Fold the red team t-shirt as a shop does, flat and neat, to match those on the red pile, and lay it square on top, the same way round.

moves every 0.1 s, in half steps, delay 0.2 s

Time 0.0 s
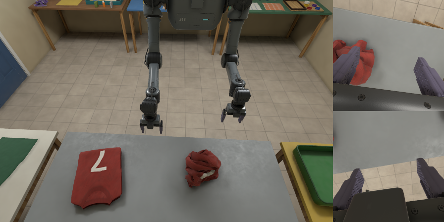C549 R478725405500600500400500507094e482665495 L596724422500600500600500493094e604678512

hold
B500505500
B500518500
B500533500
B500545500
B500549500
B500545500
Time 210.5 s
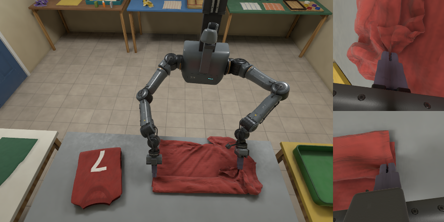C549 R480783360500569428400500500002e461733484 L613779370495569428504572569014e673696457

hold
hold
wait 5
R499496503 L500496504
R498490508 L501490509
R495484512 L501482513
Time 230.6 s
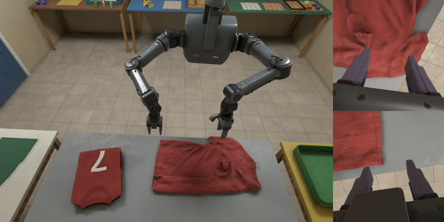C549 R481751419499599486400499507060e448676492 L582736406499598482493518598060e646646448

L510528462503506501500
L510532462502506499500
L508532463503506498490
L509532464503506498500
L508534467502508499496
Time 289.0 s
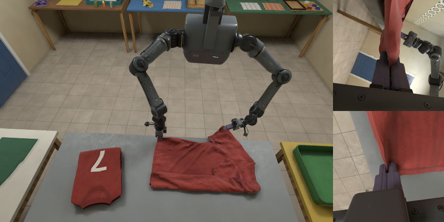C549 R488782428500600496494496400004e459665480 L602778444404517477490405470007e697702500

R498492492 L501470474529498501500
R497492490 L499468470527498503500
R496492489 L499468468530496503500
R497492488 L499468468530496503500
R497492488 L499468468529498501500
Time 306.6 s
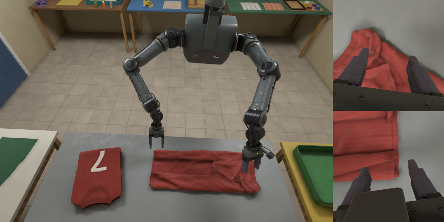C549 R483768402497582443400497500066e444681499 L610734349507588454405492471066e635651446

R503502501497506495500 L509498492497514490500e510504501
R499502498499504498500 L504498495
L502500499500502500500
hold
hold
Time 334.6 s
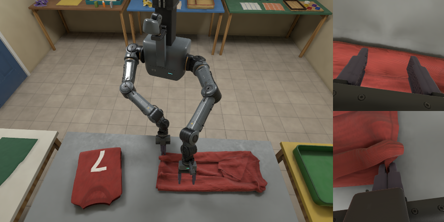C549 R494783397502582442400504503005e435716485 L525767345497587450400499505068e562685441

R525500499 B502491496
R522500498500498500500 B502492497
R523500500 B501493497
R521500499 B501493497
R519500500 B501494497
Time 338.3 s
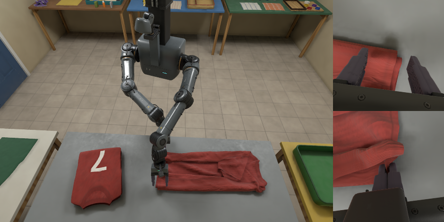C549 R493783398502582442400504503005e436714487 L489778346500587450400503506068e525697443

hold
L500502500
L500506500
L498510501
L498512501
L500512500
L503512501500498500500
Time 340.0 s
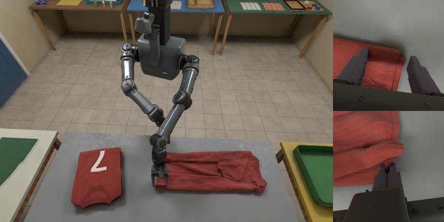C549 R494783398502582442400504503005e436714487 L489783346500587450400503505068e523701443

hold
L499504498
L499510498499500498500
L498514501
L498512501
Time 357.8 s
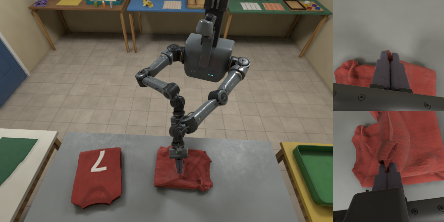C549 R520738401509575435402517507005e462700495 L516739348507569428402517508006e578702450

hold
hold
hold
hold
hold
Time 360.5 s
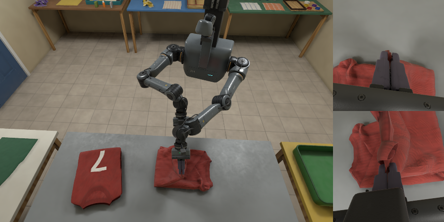C549 R525741400503576435401510507005e467698491 L521741348501571429401510508006e588712445

R530522496502500515500 L530520496505500516500
R531524498502500515500e546484475 L533524497505500516500
R531524498502500515500e547478477 L533522497504500514500
R528522497502500515500e549480478 L532522495504500514500
R528524497502500515500 L527522495504500514500
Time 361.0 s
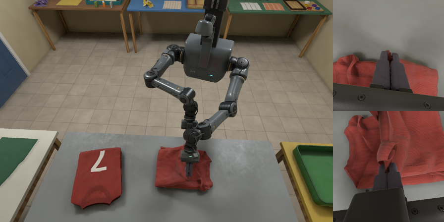C549 R534747399492577437400495507005e479693485 L530748347492573433400495507006e599724443

R528528497502500515500 L530528496505500513500
R530526499503500512500 L528524497505500513500
R528528497503500512500 L528528497505500513500
R527528498501500513500 L526528496505502513500
R527530498501500513500 L526530496507502512500
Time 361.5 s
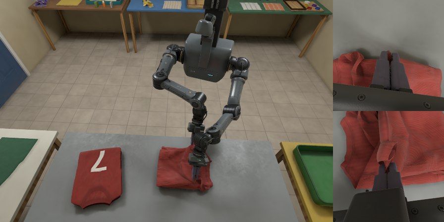C549 R541755398482577439402482507005e493693480 L538754346482575436402482507006e606733445

R527530498502500511500 L527532498507502512500
R524530497502500511500 L524532497505500513500
R522532498501500513500 L522532498505500513500
R521534499501500513500 L521532499504502511500
R521532499502502511500 L520534498505502509500
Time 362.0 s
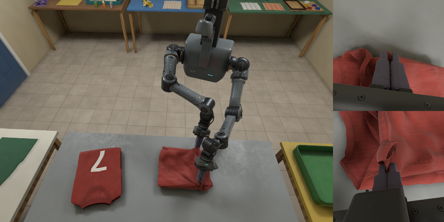C549 R548763398473575440405470506005e507696477 L545763345472576441405470506006e611739447

R518534499502502508500 L518536499505502509500
R516536500502500508500 L518536499503502510500
R516536500501500509500 L516536500505500509500
R512530500501500509500 L512530500504500507500
R507520500501500506500 L506520499503502505500
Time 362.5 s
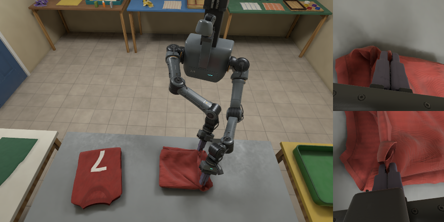C549 R553773397466574442408462506005e519702477 L550773345465576445408462506006e614743449

R504510500 L503512498
hold
R500500500
hold
hold
hold
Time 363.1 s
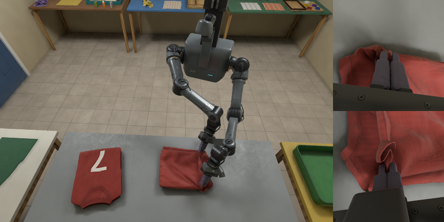C549 R554776397464573442409459506005e522704478 L551776344463576447409460506006e615743449

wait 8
R503502501501500497500 L503502501499500498500
R506504499500500493500 L507504500501500495500
R511506498498500489500 L512506500501500490500e497498499
R512508497499500487500 L513506499501500486500e497498499
R511506498500500488500 L512508500502500487500
R509504499499500491500 L509504499499500491500
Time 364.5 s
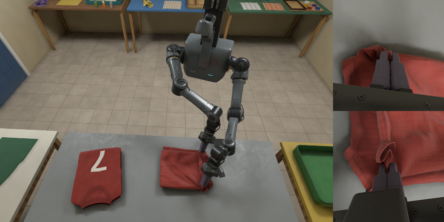C549 R556777397468575442406465507005e520704478 L553777344467578447407465506006e615743449

L507502500500500496500
L503502501
hold
hold
hold
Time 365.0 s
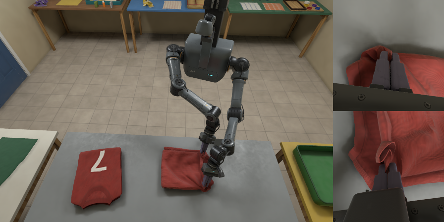C549 R558778397472576442405470507005e518705478 L554778344471580447405470506006e615742448

R500500500500500500518
hold
R502500499499500498531
R503500498501500495500
R506500499502500492537
R508500498501500490500
R511500498501500490515
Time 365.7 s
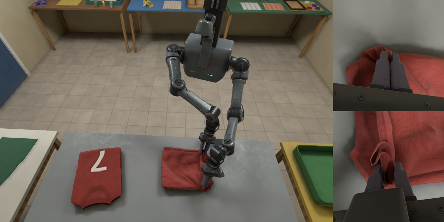C549 R558778397475578442404474507037e517705478 L554778344471580447405470506006e615742448

R510500497501500490500
R510500497501500490506
R511502496501500490500
R514502496501500490507
R512500497501500490500
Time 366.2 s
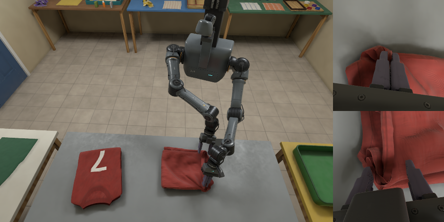C549 R561778396482580443402483506058e515705478 L554778344471580447405470506006e615742448

R512500497501500490503
R511502498499500491500
R508502498499500494500
hold
hold
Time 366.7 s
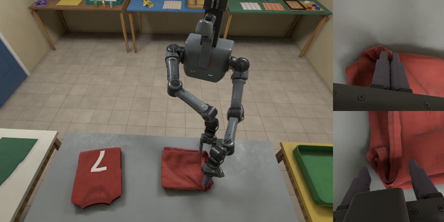C549 R564778395489581443401491507068e513707478 L554778344471580447405470506006e615742448

hold
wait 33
R502504499
R503510498
R503516498502502499500
R503518498
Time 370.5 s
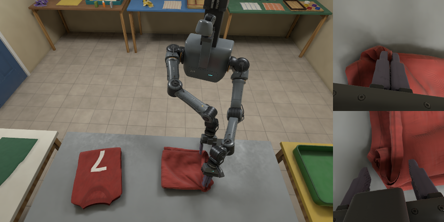C549 R565779394489581443401491506068e514707478 L554778344471580447405470506006e615742448

R503516498
R502510499
R502504499
hold
hold
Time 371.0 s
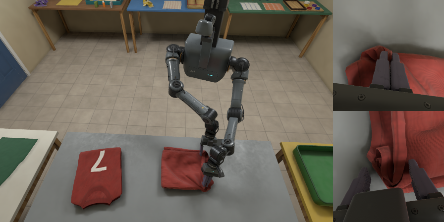C549 R565783394489582444401492507068e516709478 L554778344471580447405470506006e615742448

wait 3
R500504500
R500508500
R498510501501498502500
R500508500
R500508500
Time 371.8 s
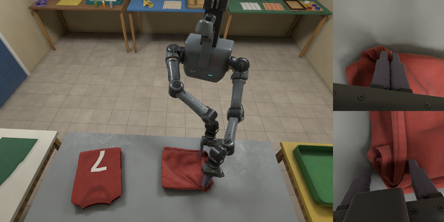C549 R565784394489582444401491507068e516710478 L554778344471580447405470506006e615742448

R500510500
R499510498
R500510500
R500500500
hold
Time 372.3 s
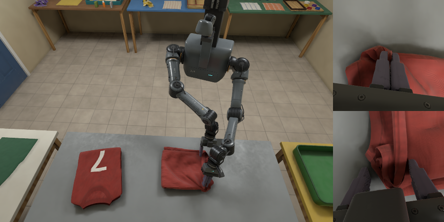C549 R565786394489582444401491507068e517710479 L554778344471580447405470506006e615742448

hold
hold
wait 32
R498502501
R498502501500500500492
hold
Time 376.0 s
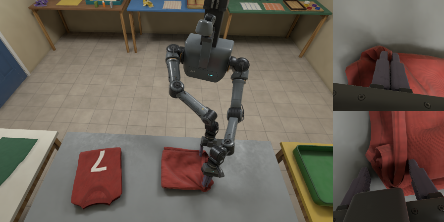C549 R565785394489582444401491507068e516710478 L554778344471580447405470506006e615742448

R500504500
hold
hold
hold
R503502501499500498493
hold
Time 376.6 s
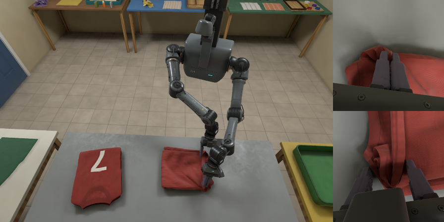C549 R565785394488582444401490507060e516710478 L554778344471580447405470506006e615742448

R503504501501500497493
hold
R503504501502500499497
hold
R503504501499498498495
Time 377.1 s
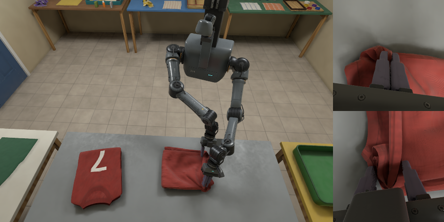C549 R565785394488582443401490507044e517710478 L554778344471580447405470506006e615742448

hold
R503504501501500497497
hold
R504506502502500499495
hold
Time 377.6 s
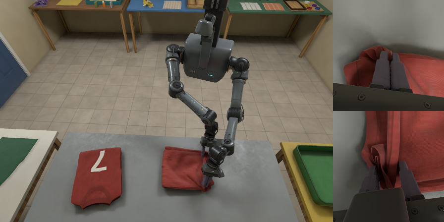C549 R564785393488581443401491507037e516710478 L554778344471580447405470506006e615742448

R504506502502500499497
hold
R505504504501498497494
hold
R504506502499500498492
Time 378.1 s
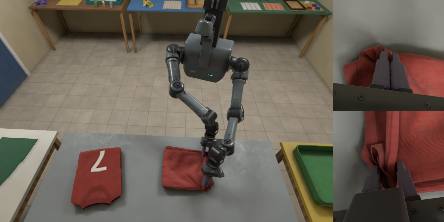C549 R564785393488582444401490507025e516710478 L554778344471580447405470506006e615742448

hold
R504506502502500499491
R502506503502500499491
R501506502502500499495
R499506503502500499495
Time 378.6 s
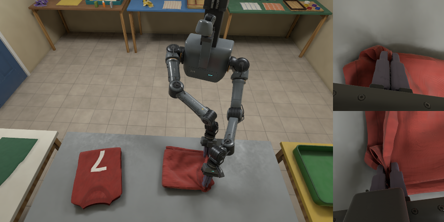C549 R565785393488581443401491507009e516710478 L554778344472580447405470506006e615742448

R502506503502500499495
hold
hold
hold
hold
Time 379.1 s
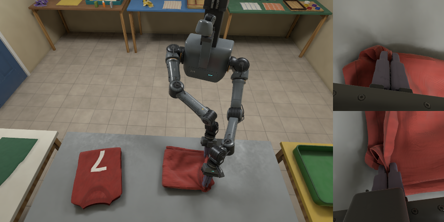C549 R565785393488581443401491507006e516710478 L554778344471580447405470506006e615742448

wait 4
L501498502500500500514
L501498502500500500528
L504498502501500497500
L505496501503500493539
L507496500502502492500
L509500499501502490534
L512500500501500490500
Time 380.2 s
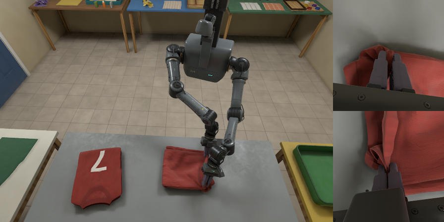C549 R565785393488581443401491507006e516710478 L555776344474581448404473506025e615741447

L510498501502500492512
L513500502502500492500
L513502502502500492507
L514502501502500492500
L514500501501500490507
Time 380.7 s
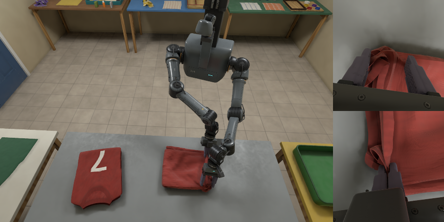C549 R565785393488581443401491507006e516710478 L558776344481584449402481507065e615739446

L514500501501502490500
L514500501502502492503
L514502501501500495500
L510502501500500496500
L504502502501500497500
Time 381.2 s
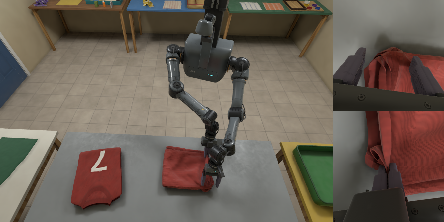C549 R565785393488581443401491507006e516710478 L562776344487586450401490507076e615737445

L501500502
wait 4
L501502502
hold
hold
hold
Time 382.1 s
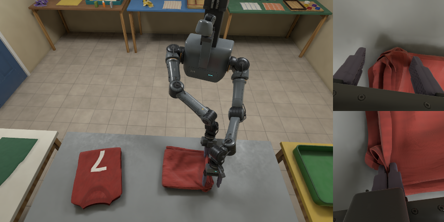C549 R565785393488581443401491507006e516710478 L563777344489586451401491507076e616737445

L499506503
L498514504
L498520504
L498522504500500500497
L498520504
L498516504
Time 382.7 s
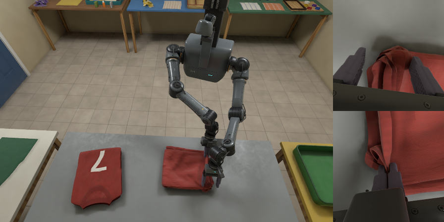C549 R565785393488581443401491507006e516710478 L562780344489586451401491507076e616738445

L499508503
hold
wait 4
L501504502
L498508501
L500510500501498497500
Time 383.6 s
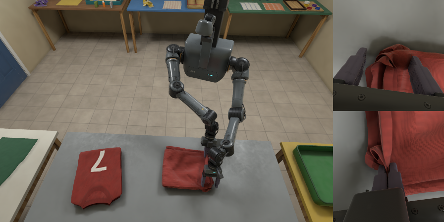C549 R565785393488581443401491507006e516710478 L562782345489586451401491507073e616739446

L500508500
L499508503
L499510503
L501508502
hold
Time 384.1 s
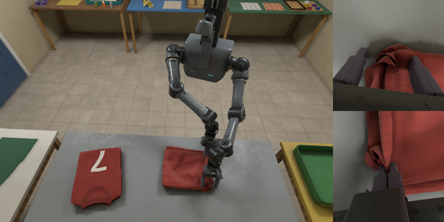C549 R565785393488581443401491507006e516710478 L561784345490586451401492506073e615738446

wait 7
L501506502
L500506500500500500493
hold
hold
hold
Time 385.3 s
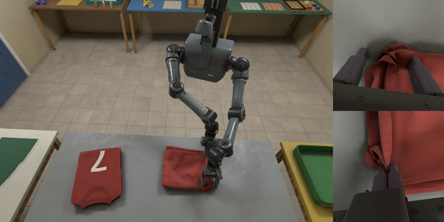C549 R565785393488581443401491507006e516710478 L561785344489586450401491506073e615738446

L502506503501500497492
hold
L504506502502500499490
L504508502
hold
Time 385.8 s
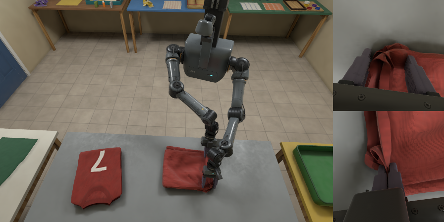C549 R565785393488582443401491507006e516710478 L561785344489586451401491507052e615738446

L504508502
L505508501499500498492
hold
L505510501
hold
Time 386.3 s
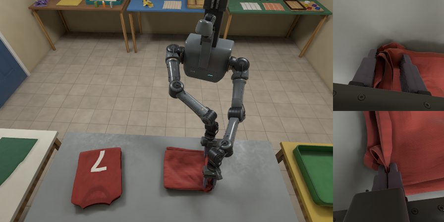C549 R565785393488582443401491507006e516710478 L561785344489586450401491507041e615739446

L504510502501500497490
L507510503501500497490
L507510503
hold
L507510503501498497492
L507512503
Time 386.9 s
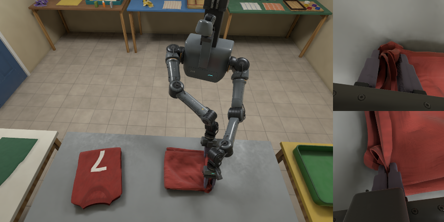C549 R565785393488582443401491507006e516710478 L561785344489586450401491507032e615738446

hold
hold
L507512503503500498490
L507512503503500498490
L507512503501500497491
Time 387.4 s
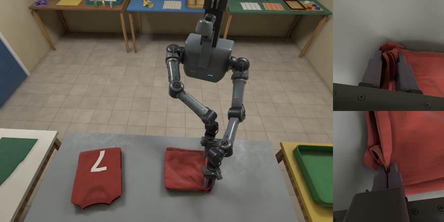C549 R565785393488582443401491507006e516710478 L561784344489586450401491507017e615738446

R500506504 L505512504501500497491
L505512504501500497491
L507512503501500497494
L505512504502500499495
L505512504502500499495
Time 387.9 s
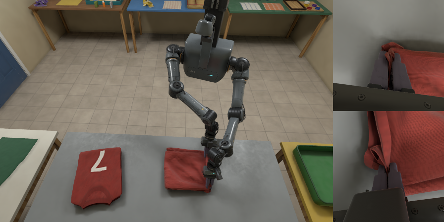C549 R565785393489582443401491507006e516710478 L561784344489586450401491507010e615738446

hold
hold
L503512505
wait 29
R499500503 L503506505
R499494503 L501498506
R498484504500500500500 L499490503500500500500
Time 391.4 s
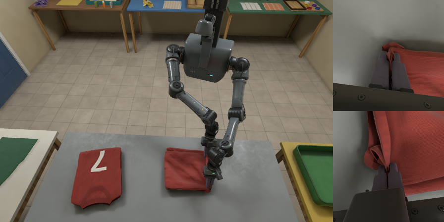C549 R565785393489582443401491507006e516710478 L561784344489586450401491507008e615738446

R497476502 L497480502
R496472500498498501500 L497474499
R497470499 L497472499498500501500
R497470499 L497472499
R496472500 L498474501498498501500
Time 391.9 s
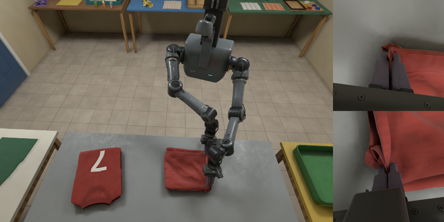C549 R564778394489581442401491506006e513707478 L561778345489586450401491507008e615738445

R496472500499500503500 L496472500
R496474500 L496476500
R500480500 L497478499498500501500
R498486501 L499484498
R500492500 L502492499
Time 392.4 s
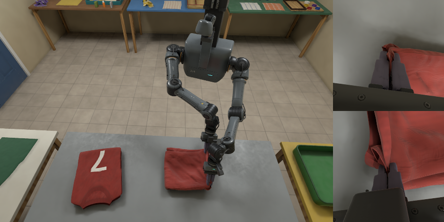C549 R563771394488581442401490506006e512704478 L560771345488585448401490506008e615737445

hold
hold
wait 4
L499500498
hold
hold
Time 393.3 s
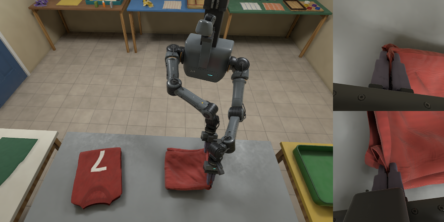C549 R563770394488581442401490506006e512703477 L560770345488585448401490506008e615736445

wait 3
Le508484490
Le515470482
Le515468482
Le513468483
Le510464482
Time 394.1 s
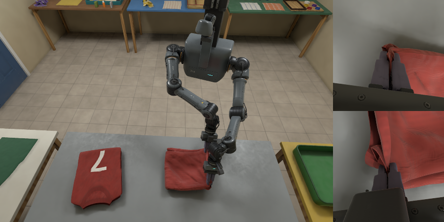C549 R563770394488581442401490506006e512703477 L560770344489585448401490506008e617731442

Le509464483
R500498500 Le508464486
Le506464487
Le505464488
Le503464489
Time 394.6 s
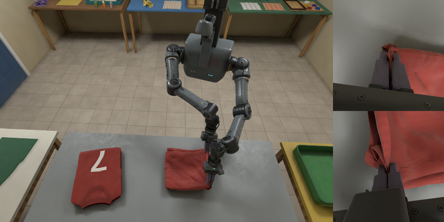C549 R563770394488581442401490506006e512703477 L560770344488585448401490506008e619721437

Le501464490
Le499466491
Le498466492
Le500466493
Le499466494
